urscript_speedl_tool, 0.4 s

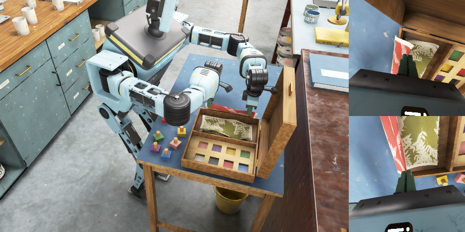R 172 875 1050, 3 99 10, -27 11 -96, 2. L 354 876 994, 3 100 9, -27 10 -96, 2. Base. Camera 996, 0 67 74, 100 0 0

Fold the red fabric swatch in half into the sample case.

speedl(in_tool([-0.001, 0.054, 0.014, 0.12, -0.01, 0.00]), a=5) # right
rq_move(247) # right
speedl(in_tool([0.000, 0.055, 0.015, 0.14, -0.01, 0.01]), a=5) # left
rq_move(247) # left
set_base([0.000, 0.000, 0.000])
